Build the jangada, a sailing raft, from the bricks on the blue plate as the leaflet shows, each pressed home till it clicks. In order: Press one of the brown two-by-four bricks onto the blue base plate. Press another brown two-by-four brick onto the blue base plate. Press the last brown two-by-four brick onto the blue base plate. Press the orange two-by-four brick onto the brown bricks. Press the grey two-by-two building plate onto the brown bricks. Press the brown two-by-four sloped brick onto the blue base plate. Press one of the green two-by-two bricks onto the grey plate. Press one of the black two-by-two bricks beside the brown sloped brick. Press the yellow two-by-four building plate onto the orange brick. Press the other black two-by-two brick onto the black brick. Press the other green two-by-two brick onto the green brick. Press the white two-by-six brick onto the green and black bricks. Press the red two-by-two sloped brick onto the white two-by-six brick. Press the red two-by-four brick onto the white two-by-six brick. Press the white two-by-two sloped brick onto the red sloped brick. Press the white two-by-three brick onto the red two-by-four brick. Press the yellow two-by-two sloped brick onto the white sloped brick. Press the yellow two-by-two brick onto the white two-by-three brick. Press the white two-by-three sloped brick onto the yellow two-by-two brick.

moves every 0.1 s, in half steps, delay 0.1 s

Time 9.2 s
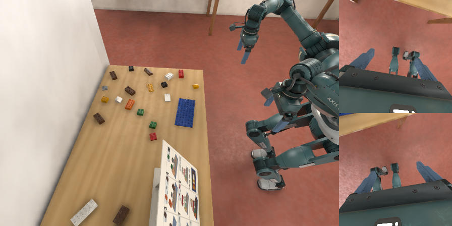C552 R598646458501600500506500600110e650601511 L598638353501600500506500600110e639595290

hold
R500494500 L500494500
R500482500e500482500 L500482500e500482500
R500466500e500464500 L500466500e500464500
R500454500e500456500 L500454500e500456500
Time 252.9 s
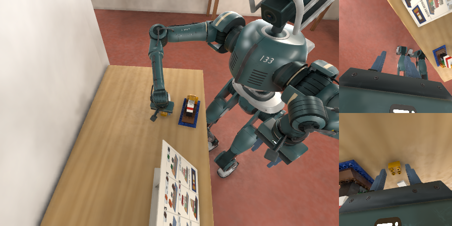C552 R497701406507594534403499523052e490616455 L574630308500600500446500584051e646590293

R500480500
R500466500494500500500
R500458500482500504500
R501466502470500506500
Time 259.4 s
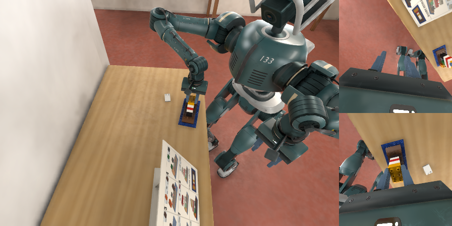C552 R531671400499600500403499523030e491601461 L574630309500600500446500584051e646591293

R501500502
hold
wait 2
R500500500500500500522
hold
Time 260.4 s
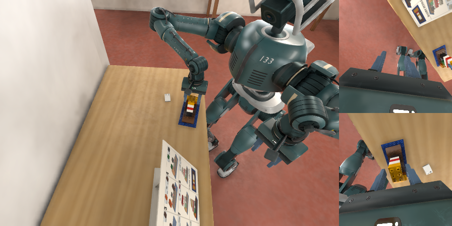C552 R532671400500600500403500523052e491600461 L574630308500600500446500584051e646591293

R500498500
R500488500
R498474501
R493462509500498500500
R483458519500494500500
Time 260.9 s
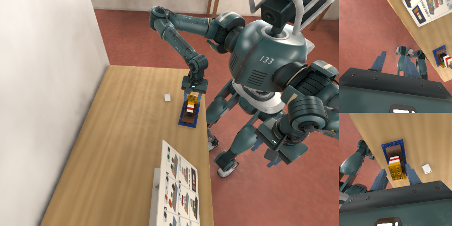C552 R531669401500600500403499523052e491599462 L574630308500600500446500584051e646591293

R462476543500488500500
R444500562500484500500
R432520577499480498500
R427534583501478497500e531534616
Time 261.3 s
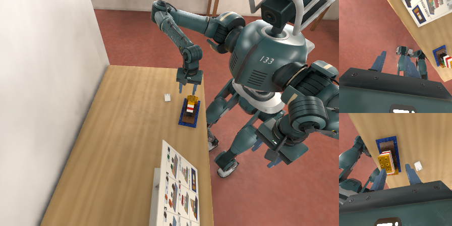C552 R524664409499600500401499515052e493599477 L574630308500600500446500584051e646591293

R429548580500478500500e539532603
R432560573501480502500
R443576560501482502500
R457588547500486500500
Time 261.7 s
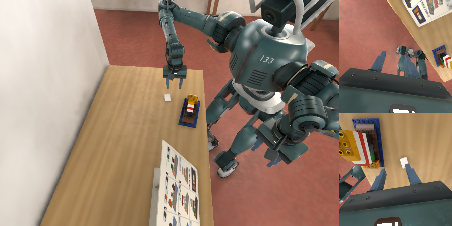C552 R507676428500600500400500498052e502609503 L574630308500600500446500584051e646590293

R474584528500492500500
R486570514
R495550504
R498530501501500502500
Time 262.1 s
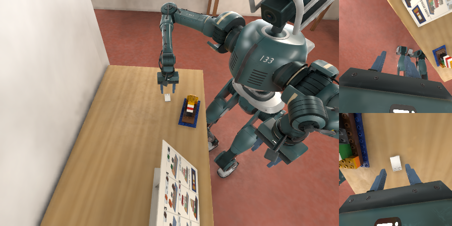C552 R502691434501600500400501492052e503613505 L574630308500600500446500584051e646590293

R500514500
R500504500
hold
hold
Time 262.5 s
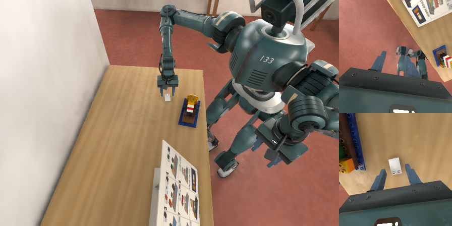C552 R502695434500600500400500492052e503615504 L574630308500600500446500584051e646590293

R501512502
R501526502
R501530502
R500526500
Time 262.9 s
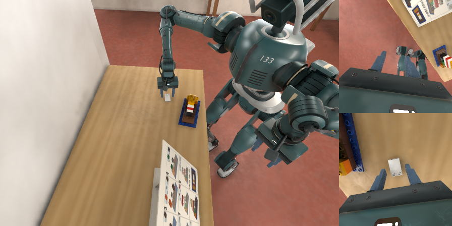C552 R502700434500600500400500492052e502616504 L574630308500600500446500584051e646590293

R500516500
hold
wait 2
R500500500500500500460
R500500500500500500460
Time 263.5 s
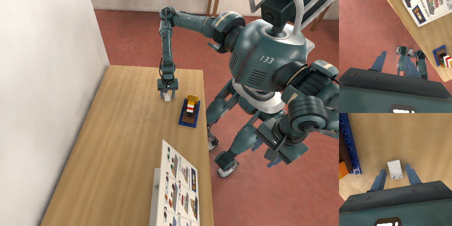C552 R502702434500600500400500492052e502617503 L574630308500600500446500584051e646590293

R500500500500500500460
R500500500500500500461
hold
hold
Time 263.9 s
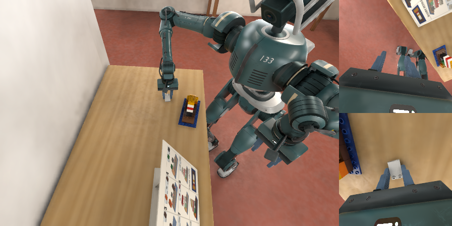C552 R502702434500600500400500492030e502617503 L574630308500600500446500584051e646590293

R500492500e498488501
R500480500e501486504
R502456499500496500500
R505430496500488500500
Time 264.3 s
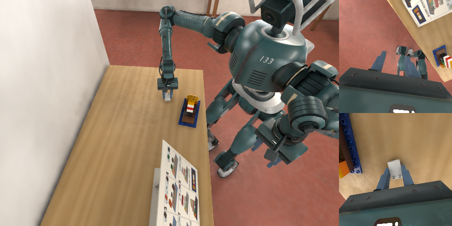C552 R502700434500600500400500492030e502615503 L574630308500600500446500584051e646591293

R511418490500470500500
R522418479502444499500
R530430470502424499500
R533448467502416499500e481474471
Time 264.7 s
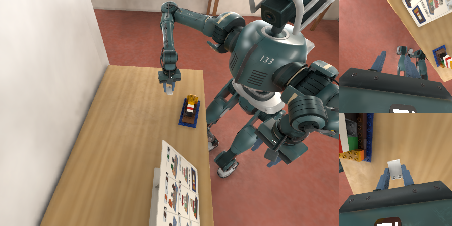C552 R505683432500600500405500469031e503611505 L574630308500600500446500584051e646590293

R533462467500414500500e482478466
R531468468500414500500e482476462
R531470468500414500500
R533470467500412500500
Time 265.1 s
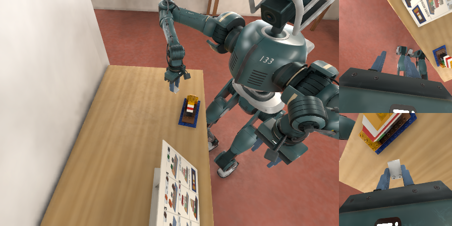C552 R511673425500600500443500418030e499606497 L574630308500600500446500584051e646591293

R533470467500412500500
R530470466500414500500
R530470466500414500500
R533468467502414499500e488474449
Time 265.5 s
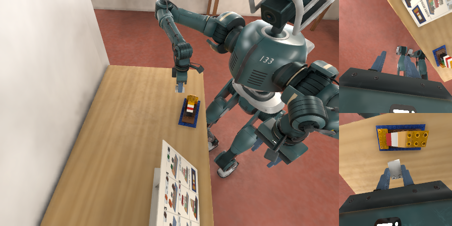C552 R518667417500600500506500400030e496602488 L574630308500600500446500584051e646591293

R533468467502414499500e490474448
R531470468500414500500e493480451
R531476468500414500500e494484453
R531480468500416500500e495488451
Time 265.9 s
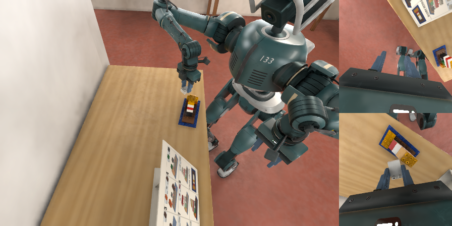C552 R525660410500600501566501425030e493597477 L574630308500600500446500584051e646590293

R528494471500426500500e495496455
R522514477500442500500
R514524485500462500500
R506524494499484498500
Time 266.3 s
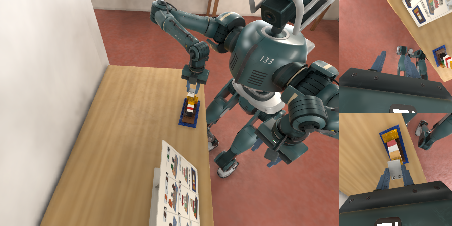C552 R532659403499600500597501474030e492597465 L574630308500600500446500584051e646590293

R500518500
R499512503500500500500
hold
hold
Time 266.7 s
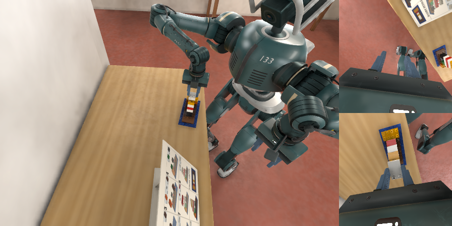C552 R532663403500600500597500478030e491598465 L574630308500600500446500584051e646590293

hold
hold
R499508498
R501514497499500498500
R502514499
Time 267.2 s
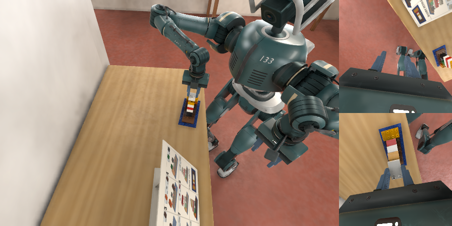C552 R532664403500600500598500478030e491599465 L574630308500600500446500584051e646590293

R500510500
hold
hold
hold
R499502503498502501500
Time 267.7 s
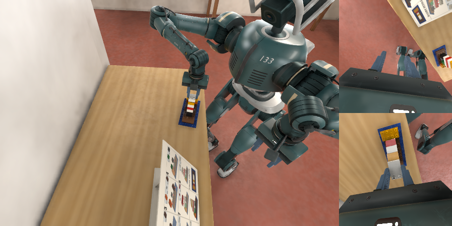C552 R532666403501600500597499478030e491600465 L574630308500600500446500584051e646590293

hold
R499504503
R501506502
R501514502
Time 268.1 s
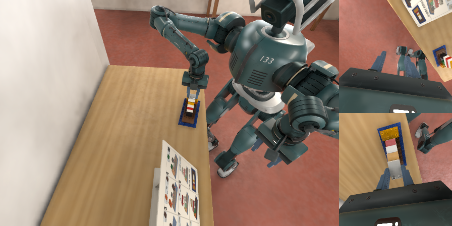C552 R532666403500600499597499477030e491600466 L574630308500600500446500584051e646590293

R501520502
R501522502501500497500
R500522500
hold
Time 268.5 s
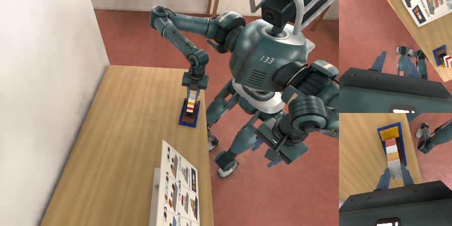C552 R532666403500600499597500477030e491601465 L574630309500600500446500584051e646590293

R501520502501500502500
R501512502500500500500
R501506502
R501504502499500498500
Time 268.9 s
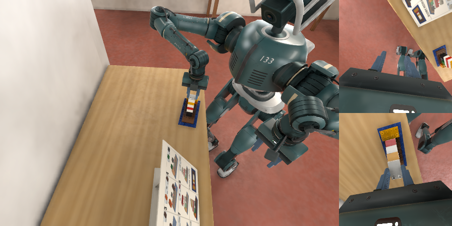C552 R532667403500600499597500477030e491601465 L574630308500600500446500584051e646591293

hold
hold
R500500500500500500500
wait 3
R500500500500500500540
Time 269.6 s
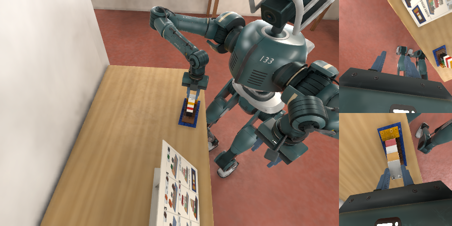C552 R532667403500600499597500477030e491601465 L574630308500600500446500584051e646590293

hold
hold
hold
hold
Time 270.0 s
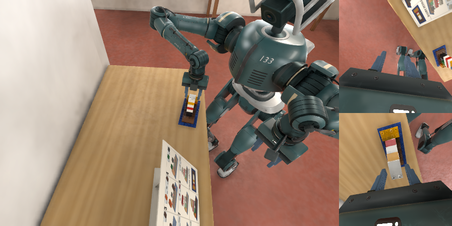C552 R532666403500600499597500477054e491601465 L574630308500600500446500584051e646590293

hold
hold
hold
hold
R500490500
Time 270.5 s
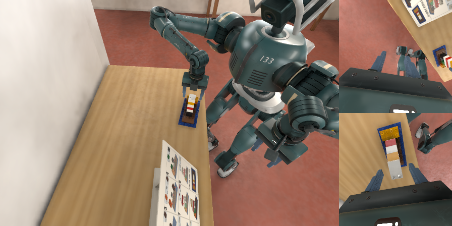C552 R532666403500600499597500477070e491601465 L574630308500600500446500584051e646590293

R501478502499500498500
R503452509
R506426517
R513408530
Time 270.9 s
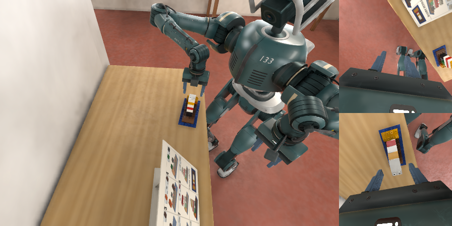C552 R532659404501600499597499477070e492599467 L573630308500600500446500584051e646590293

R516400539e520448539
R516408539
R514424533502500499500
R509450525
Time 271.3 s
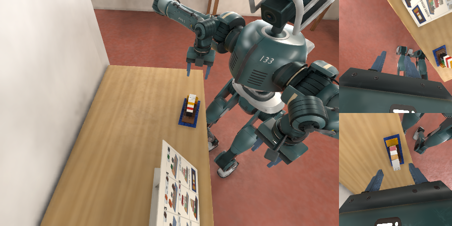C552 R536636413500600499597499477070e496587477 L574630308500600500446500584051e646591293

R505470515
R503486508
R501494502
R500496500
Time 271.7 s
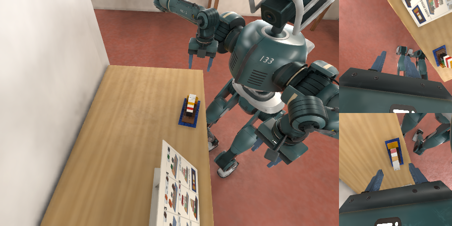C552 R536632415501600499597499477070e497586479 L574630308500600500446500584051e646590293

R500498500
hold
hold
hold
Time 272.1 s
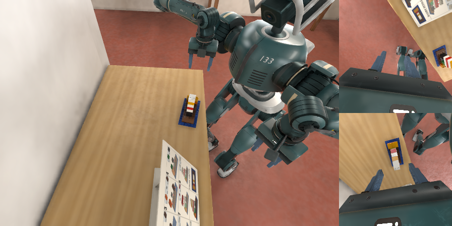C552 R536632415501600499597499477070e497586479 L574630308500600500446500584051e646590293

hold
hold
hold
hold
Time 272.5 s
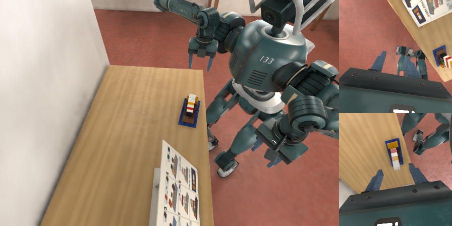C552 R536632415501600499597499477070e497586478 L574630308500600500446500584051e646590293

hold
hold
hold
hold
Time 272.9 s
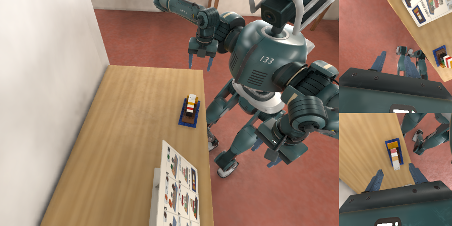C552 R536632415501600499597499477070e497586478 L574630308500600500446500584051e646590293

done
